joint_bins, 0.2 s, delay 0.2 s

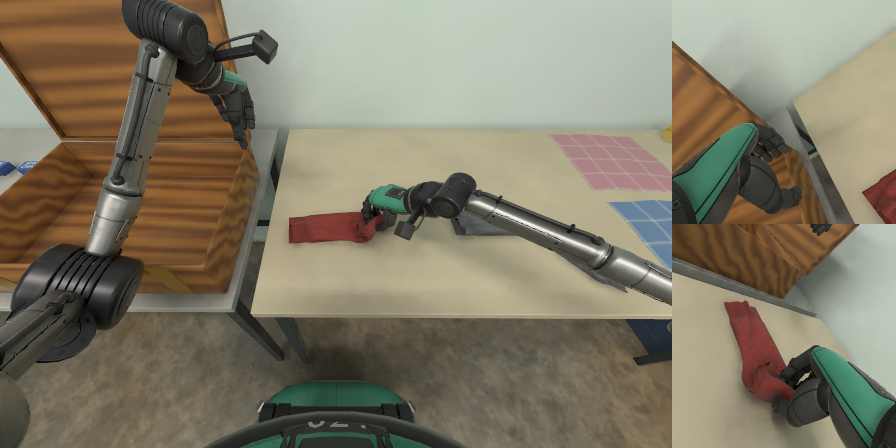R joints 52 51 -65 107 56 -42 8, 507 -94 807, 9 10 -99, 70 70 13, 13, tips 15 33 124, 21 60 125, 4 61 125, -13 56 122, -27 58 109. L joints 53 21 -22 102 21 -103 27, 584 182 1005, 0 1 -100, -100 -6 0, 51, tips 15 -14 124, 21 -79 125, 4 -80 125, -12 -80 121, -27 -82 109. Torso joints 242. Base. Head 0 45. Camera 135 0 1286, 61 0 -79, 0 -100 0

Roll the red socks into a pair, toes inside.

125 129 129 129 127 134 128 32 128 128 128 128 129 128 128 128 128 128 129 128 128 129 128 128 128 128 128 128 128 128 134 128 128 128 128 128 128 128 128 128 128 128 128 128 128 128 128 128 128 128 128 128
